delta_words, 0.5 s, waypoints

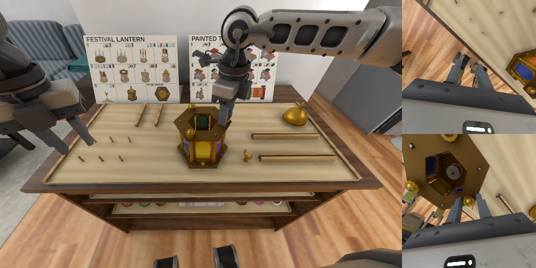R 71 266 326, 0 100 0, 50 0 87, 33. L -263 234 200, 0 100 0, 86 0 51, 36. Base. Head -9 46. Camera 428, 0 72 70, 100 0 0

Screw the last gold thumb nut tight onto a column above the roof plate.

R right 0 cw 50 close 14 L right 0
